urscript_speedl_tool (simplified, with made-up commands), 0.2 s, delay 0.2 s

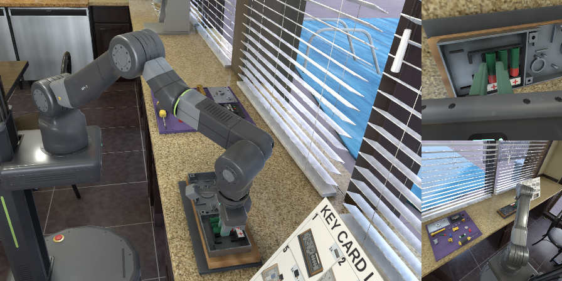R 63 618 638, -5 97 24, -21 -24 95, 12. Base. Camera 1544, 3 51 86, 100 -5 0

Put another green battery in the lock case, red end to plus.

speedl(in_tool([0.000, 0.000, 0.002, 0.00, 0.00, 0.00]), a=5)
rq_move(191)
set_base([0.000, 0.000, 0.00])
